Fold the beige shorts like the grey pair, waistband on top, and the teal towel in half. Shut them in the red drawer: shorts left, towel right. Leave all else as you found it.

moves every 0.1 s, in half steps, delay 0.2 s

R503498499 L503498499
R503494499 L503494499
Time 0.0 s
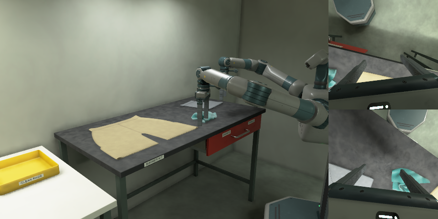C515 R608611730500600500462500408128e687557759 L551612596500600500462500408128e598558526

R503486499e494490498 L503486499e498490506
R502472501e494476498 L502472501e498476506
R502458501e496462499 L502458501e496460505
R502446501e494450498 L502446501e498450506
R503434499e495444496 L503434499e497444508
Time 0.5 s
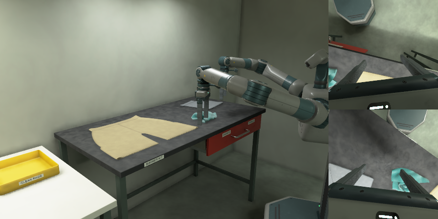C515 R608609730500600500462500408128e687556759 L551611596500600500462500408128e598556526

R503432499e495444496 L503432499e497444508
R503436499e495446496 L503436499e497446508
R503446499e494450498 L503444499e498448506
R502448501e494450498 L502446501e498450506
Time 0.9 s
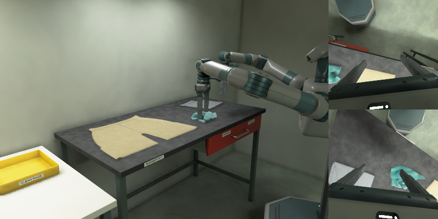C515 R608599730500600500462500408128e687547758 L551601596500600500462500408128e598547526

R502446501e494450498 L502446501e498450506
R502446501e494450498 L502446501e496450505
R503442499e494446498 L503442499e498446506
R503442499e494446498 L503442499e498446506
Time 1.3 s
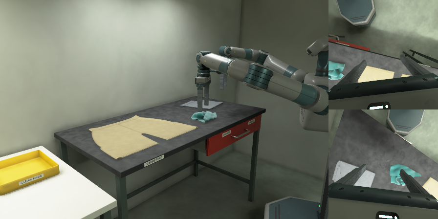C515 R608592730500600500462500408128e687538758 L551593596500600500462500408128e598538526

R503442499e494448498 L503442499e498446506
R503446499e494450498 L504446499e496450505
R503446499e494450498 L503446499e496450505
R503446499e496448499 L503446499e496448505
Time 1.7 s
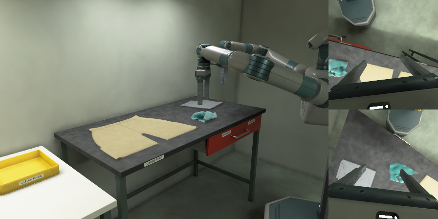C515 R608582730500600500462500408128e687528758 L551584596500600500462500408128e598529526

R504444499e496446499 L503444499e498446506
R504446499e496448499 L502446501e498448506
R504454501e496454501 L504454501e496452505
R502466501e494464500 L504466501e496462505
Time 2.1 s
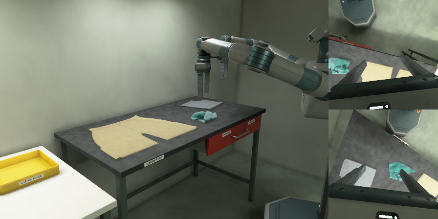C515 R608572730500600500462500408128e687520758 L551574596500600500462500408128e598520526

L503480499
hold
hold
L502496501
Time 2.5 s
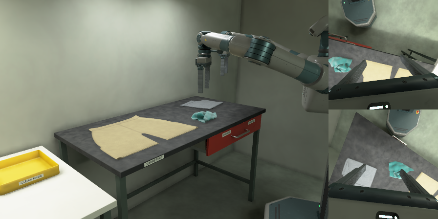C515 R608566730500600500462500408128e687513759 L551568596500600500462500408128e598513526

hold
hold
hold
B502500501
B507501506
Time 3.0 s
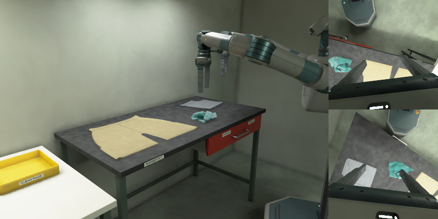C515 R608566730500600500462500408128e687512759 L551568596500600500462500408128e598513526

B514503512
B521505519
B529506525
B535507530
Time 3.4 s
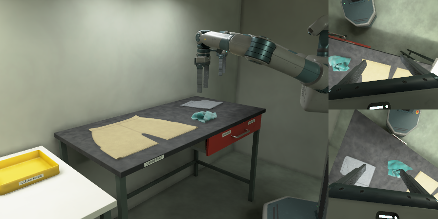C515 R602566728500600500464500407128e682512759 L548567593500600500464500407128e597513524

B541508535
B545510539
B549511543
B551512545
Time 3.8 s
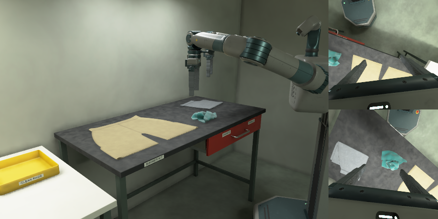C515 R575566718500600500473500404128e655513756 L535568578500600500473500404128e590513516

B553512546
B553512547
B553512547
R504496499 B552512545
